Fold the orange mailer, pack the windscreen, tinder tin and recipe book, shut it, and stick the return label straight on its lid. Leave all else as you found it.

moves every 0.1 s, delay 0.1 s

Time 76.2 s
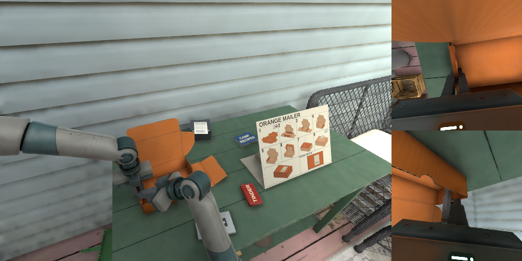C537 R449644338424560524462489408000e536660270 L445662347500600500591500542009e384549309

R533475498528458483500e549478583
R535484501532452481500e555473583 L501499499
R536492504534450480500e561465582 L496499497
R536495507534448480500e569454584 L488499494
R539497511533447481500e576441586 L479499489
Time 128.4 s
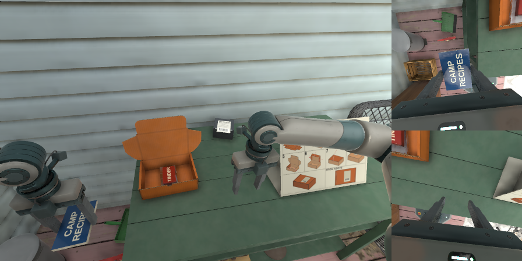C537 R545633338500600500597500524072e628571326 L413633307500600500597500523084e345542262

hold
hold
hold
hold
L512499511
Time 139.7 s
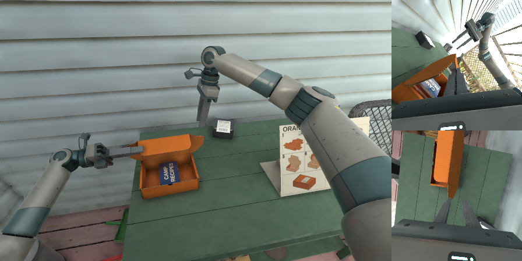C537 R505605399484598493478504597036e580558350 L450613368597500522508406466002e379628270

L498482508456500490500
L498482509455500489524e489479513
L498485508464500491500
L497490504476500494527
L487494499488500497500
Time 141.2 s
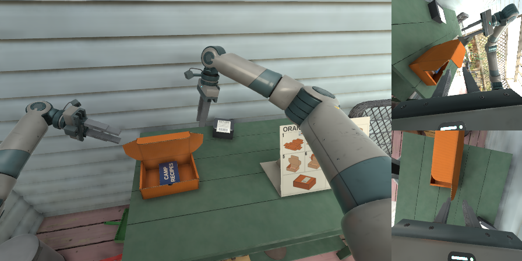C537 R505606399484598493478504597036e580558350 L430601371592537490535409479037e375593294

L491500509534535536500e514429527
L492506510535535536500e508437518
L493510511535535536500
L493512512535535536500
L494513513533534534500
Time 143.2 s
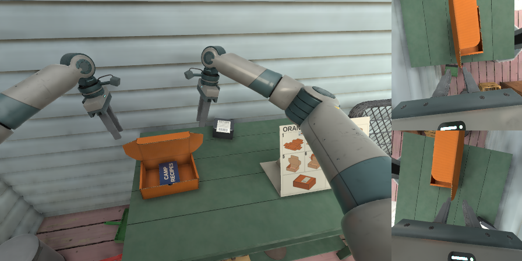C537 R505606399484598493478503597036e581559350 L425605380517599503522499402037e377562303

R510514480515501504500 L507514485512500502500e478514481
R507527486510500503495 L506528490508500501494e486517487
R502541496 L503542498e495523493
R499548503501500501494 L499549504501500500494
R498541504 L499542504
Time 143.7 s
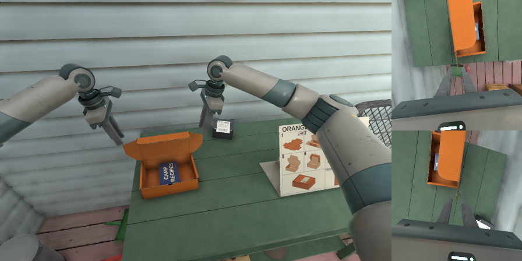C537 R508612395481598507479489597028e591564348 L426612377515598514522510403028e370566299

R499528502500500500478 L499528502500501500478
hold
R501507498500501500500 L501507497500499500500
R501507495499508501500 L501507495500492499500
R501508491499517502500 L503507492500483498500
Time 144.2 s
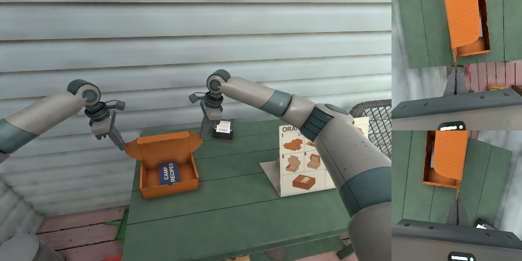C537 R507622396480598507479488597002e592570347 L426622378515598515522511403002e371572298

R501508484498532503500 L507508485500468497500
R499509476498545505500 L512509479500454495500
R495509472497556506500 L517509477500444494500e497520493
R491509469497561506500 L522509477499439493500
R485509471496563507500 L526508480499437493500
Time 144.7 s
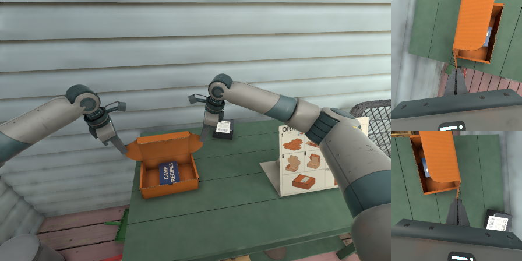C537 R507622390480597517527489596002e597573345 L429623372511597523565511425002e367576295

R481508473496563507500 L529508484499436493500
R478508476497562507500 L531507489500437492500
R476508478498560508500 L531507492502439492500
R477510480502553509500 L529509493506446493500
R481513481507542510500 L524512492512457495500
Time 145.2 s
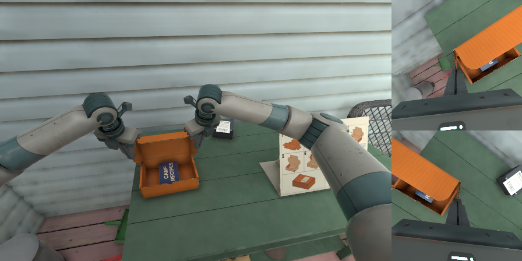C537 R500623381489595529589496546002e588578347 L440624367498596530600503495002e376583300

R488518481514530510500 L518517489518469497500
R494524479522518510500 L513522485525481500500
R499528479527509509500 L509526482529490503500
R502529480528504508500 L506528481530497506500
R503526484525501506500 L504525483527500506500e494532479
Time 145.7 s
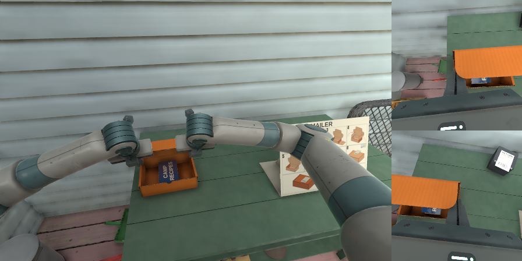C537 R496630374489582556599502516002e587590344 L446630363487583554596497529002e377595296

R503521488519499504500 L502519487520502506500
R503514491512499502520 L502512490513502504500
R502508494506499501500 L501506494
hold
hold
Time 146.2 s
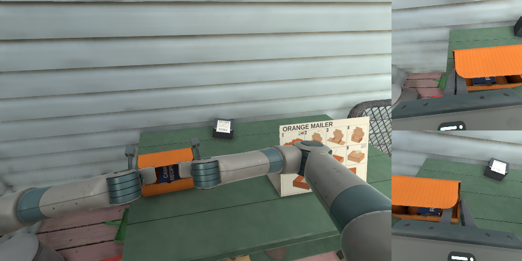C537 R497637370485567573598503517022e590598340 L446637359483567572596497526002e376601291

R501501496499500500500
R502505493496500499500
R503508489494500499500
R503510486492500498500
R509508487492500498500e506497499
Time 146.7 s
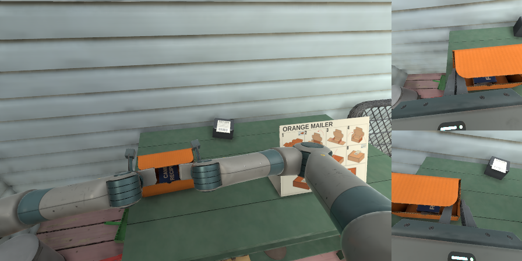C537 R497638369485569571598503517022e590599339 L446637359483567572597497526002e376601291

R517503493e517491498
R530495502
R542489509
R542475513498492496503
R533457513495478489500
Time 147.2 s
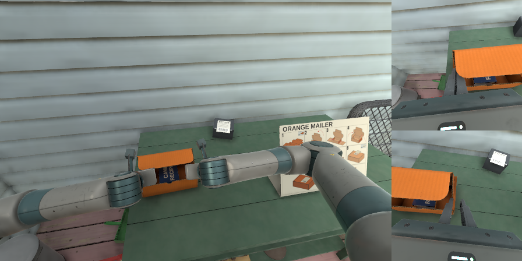C537 R507639368486574566598503517022e601594337 L446637359483567572597497526002e376601291

R520441512492464482503
R511431510489455478500
R502431507488451476505
R493437503487450476500
R479450497487449475506e475443519
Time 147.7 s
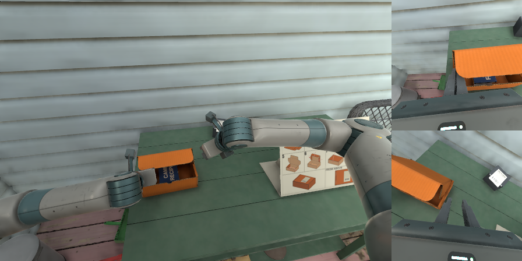C537 R513618373478585549578485561033e612568338 L446637359483567572597497526002e376601291

R464465492487448475500e452454526 Le500499500
R451477488488448475505
R443486486488448475500
R437495483489452477500
R432506481491459480500
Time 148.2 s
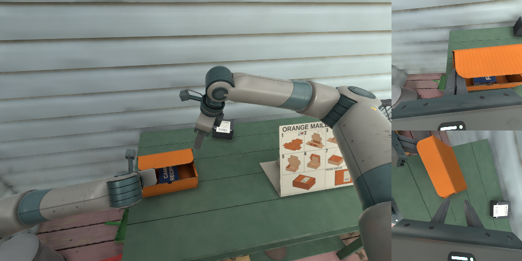C537 R499606370485597520517482597044e589553348 L446637358483567572597497526002e376601291

R435515480493469485500
R444518482496479489500
R460515487498487494503
R477510492
hold
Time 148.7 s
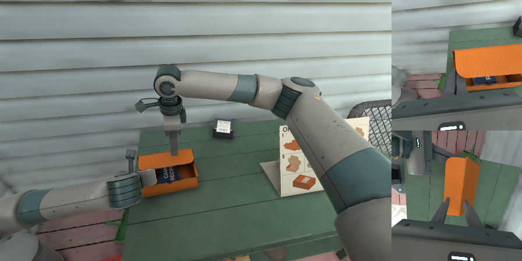C537 R478611364498600509480491598047e563553352 L447637358483567572597497526002e376601291

hold
R500500499500500500500
hold
hold
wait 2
R500510502
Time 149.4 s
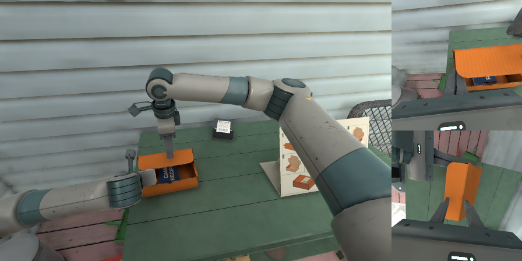C537 R476612363498600509478491597047e562554353 L447637358483567572597497526002e376601291

R499519504e500509500
R499523504
R499519503 L501499499500500500520
hold
R500505499
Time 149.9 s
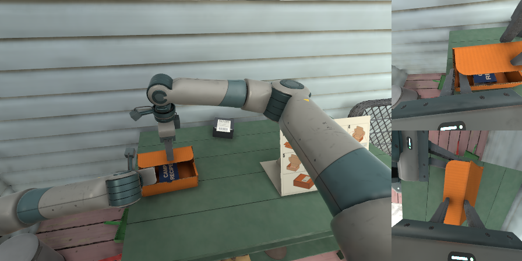C537 R475617365498600509479491597047e561555352 L447636358483567572597497526022e376600292

L500499499
L500500499
L501503496498500499500
L502507492496500499500
L503509488493500498500
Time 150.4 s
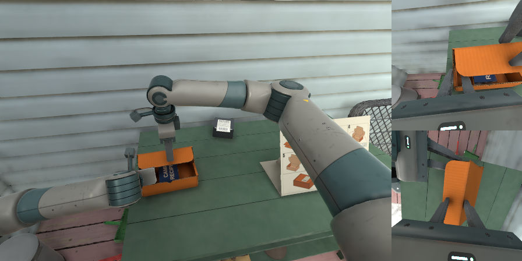C537 R475618365498600509479491597047e561555353 L447636358483568571597496526022e376601292

L502510485492500498500
L493505486493500499500
L480499487e480491484
L464491490e468483475
L453486494497500499511e459476468
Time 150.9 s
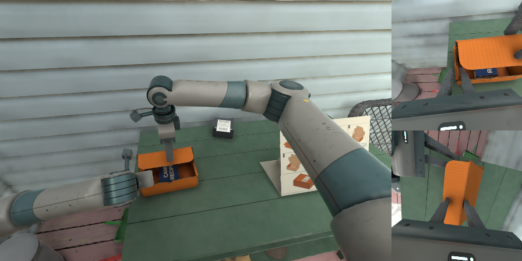C537 R475619365498600509479491597047e561556352 L443639353484574566597497526022e372600288

R501502498501500501500 L452483511490502495500e459465473
R501503496503500501500 L455480531481504490518
R501504496504500501500 L463481548474505485500
R502504495505500501500 L471483556471505482500
R502504495505500502500 L480487558472505482526
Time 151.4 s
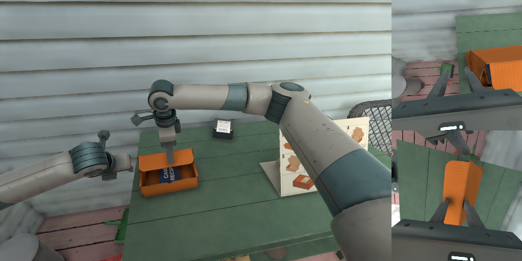C537 R476620364497599512479487597047e563556353 L426634364496588547597492523051e361587283

R502504495505499502500 L490492556474505483500
R502504495504500501500 L499497553477505485500
R502503496504500501500 L508502550479505486522
L528508548482504489500
L550514545486503491520
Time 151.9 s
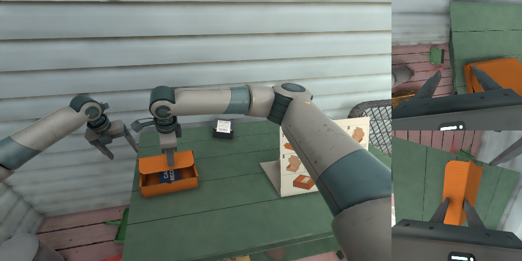C537 R476621363496598519479481596047e564557352 L425633384517597517595479522099e374581298

L570519539489502494500e580499553
L578521533493502496509e581500548
L571518525495501498500
L556514518
L535509510499500500500
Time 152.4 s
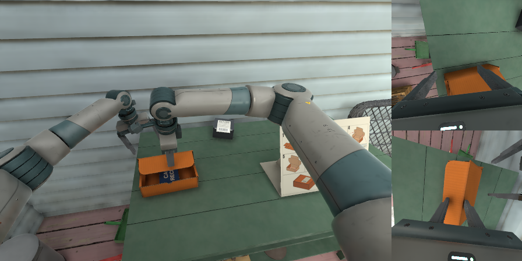C537 R476621362495598519479480596048e564557352 L449640397524597505594475522128e401580314

L519505504
hold
hold
hold
hold
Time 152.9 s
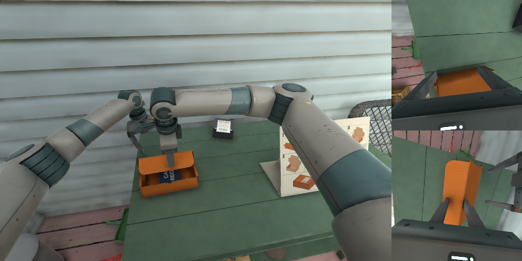C537 R476621363495598519479481596047e564557352 L454641399524597505594475522128e405581316

hold
L500500498
L501507497
L502516496500501501500
L503526492
R500500499 L503532489
L503529485
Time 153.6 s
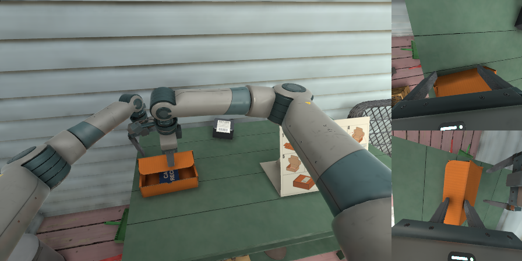C537 R476621363495598519479481596047e564557352 L455647398523597505595476521128e405584315

R500501499 L503523484
R500504500501500500500 L503514486
R500509501502500500500 L502508488
R499514502503500501500
R499518504505500501500
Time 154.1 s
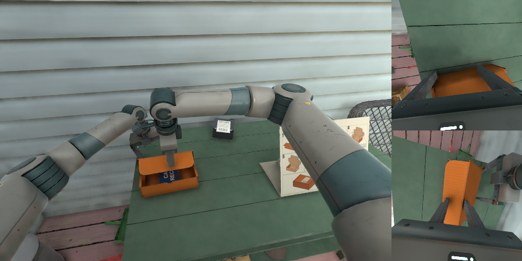C537 R476623363495598520479480596048e564558352 L456654393523597505595476521128e402589313

R499521504506500501500
R499521504507500501500
R499521503507500502500
R499522503506500502500
R500520501505500502500
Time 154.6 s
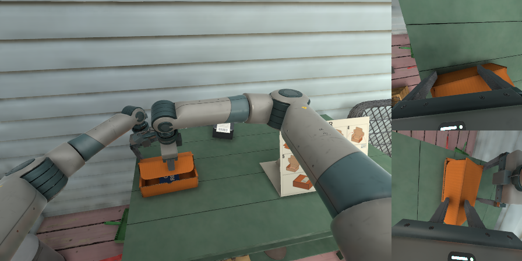C537 R475630364494596527479472594048e564563352 L456654393523597505595476521128e402590313

R500518499504500501497
R501518497503500501500
R501518495
R502517493498500500500
R502516492494500499500
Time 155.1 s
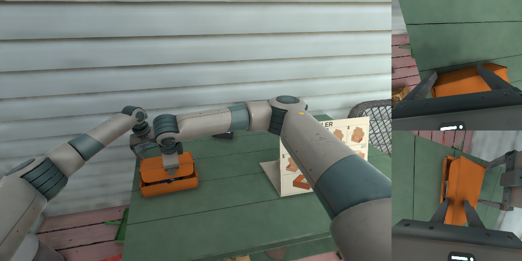C537 R476637364492595532479467592046e565567352 L456654393523597505595476521128e402590313

R502515492491500498500
R502515492489500497520
R502516490489500498500
R502518488491500498500
R502518488494500499500
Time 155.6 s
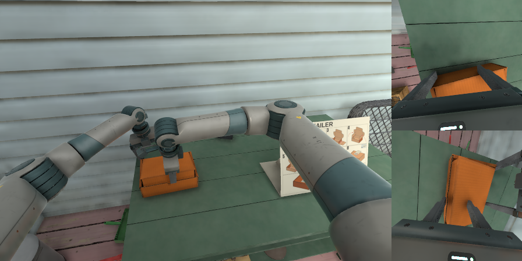C537 R476642361495598521479478595067e564570351 L456654392523597505595476521128e402590312

R502517490496500499500
R501514494
R501510497
R500507498
hold
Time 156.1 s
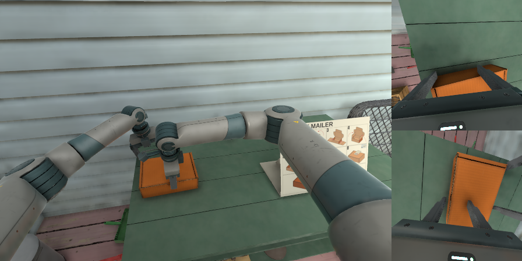C537 R477648359496598517478482596067e564574351 L456654392523597505595476521128e402590312

hold
hold
R501485498 L500484501
R502469500500500500496 L500466503500500500489
R510449509501501500500 L502443503500500501500e502468510
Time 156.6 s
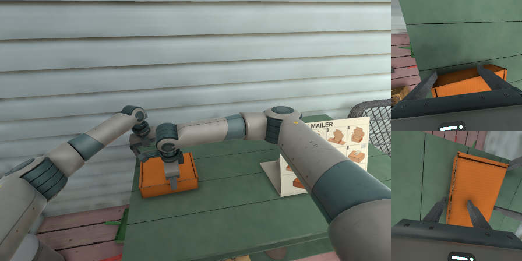C537 R477646358496598517478482596065e564572351 L456652393523597505595476521118e402588313

R522440519504501501493 L506429499500500503464e503459512
R538448534506502501500 L513427489498500507500
R552461547509503502494 L521433479497500511460
R561475556510503502500e560484490 L527444471496501515464
R565483561511504502495e561489487 L529454468496501516478
